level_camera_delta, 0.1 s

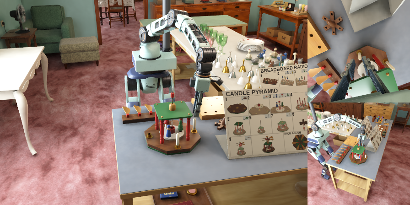R 191 656 1199, -11 99 0, -1 0 -100, 28. Base. Camera 794, -1 45 89, 100 2 0

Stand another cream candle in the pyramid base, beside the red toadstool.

R532485526500502500500 B500500500
